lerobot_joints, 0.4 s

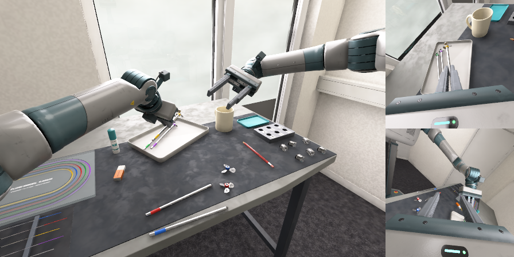R joints 84 49 -99 65 -10 86 53, 639 -242 208, -25 94 -22, 86 32 39, 66. L joints 74 14 -79 81 -125 53 10, 780 -116 103, 49 -50 -71, -82 -54 -19, 7. Torso joints 689. Camera 197 164 409, 74 -49 -46, -57 -82 -3
{"right_j1.pos": 84.1, "right_j2.pos": 49.0, "right_j3.pos": -98.7, "right_j4.pos": 64.7, "right_j5.pos": -9.9, "right_j6.pos": 86.0, "right_j7.pos": 52.9, "right_grip.pos": 52, "left_j1.pos": 74.0, "left_j2.pos": 13.5, "left_j3.pos": -78.8, "left_j4.pos": 81.4, "left_j5.pos": -124.6, "left_j6.pos": 53.0, "left_j7.pos": 9.7, "left_grip.pos": 5, "t1.pos": 689.2}

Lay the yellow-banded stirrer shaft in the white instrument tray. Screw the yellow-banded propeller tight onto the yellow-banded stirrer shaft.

{"right_j1.pos": 79.1, "right_j2.pos": 49.5, "right_j3.pos": -88.7, "right_j4.pos": 65.3, "right_j5.pos": -15.9, "right_j6.pos": 86.3, "right_j7.pos": 11.1, "right_grip.pos": 52, "left_j1.pos": 72.4, "left_j2.pos": 9.8, "left_j3.pos": -79.9, "left_j4.pos": 72.7, "left_j5.pos": -126.9, "left_j6.pos": 49.7, "left_j7.pos": 8.2, "left_grip.pos": 0, "t1.pos": 688.4}
